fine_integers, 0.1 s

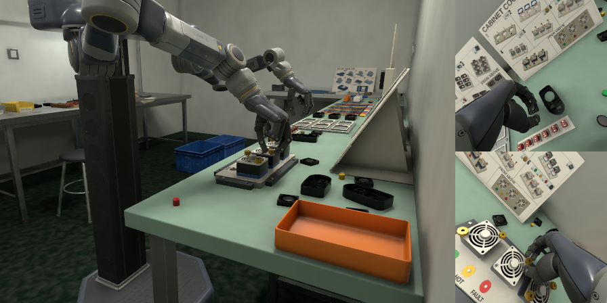R 510 -55 69, -1 -1 -100, 98 20 -1, 15, tips 14 32 124, 23 62 126, 6 62 125, -10 41 59, -22 41 53. L 449 405 98, 0 -1 -100, -100 0 0, 22, tips 16 -28 125, 24 -65 125, 6 -65 125, -10 -40 66, -22 -40 59. Base. Camera 775 -791 267, -45 85 -26, 88 47 0
51032,-5479,6877,-19827,-24292,194,1523,1390,3187,12398,2337,6240,12558,579,6182,12463,-996,4087,5896,-2195,4072,5288,44941,40456,9836,22209,-22182,71,2234,1562,-2806,12472,2371,-6539,12533,632,-6541,12482,-980,-4018,6614,-2159,-3958,5942,0,0,0

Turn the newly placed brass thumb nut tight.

51117,-5535,6921,-15190,-27440,78,1598,1416,3163,12397,2389,6243,12557,580,6187,12461,-1001,4119,6275,-2137,3973,5656,44950,40483,9836,22216,-22183,55,2191,1550,-2819,12471,2367,-6530,12533,631,-6559,12489,-984,-4012,6559,-2101,-3961,5887,-11,11,1
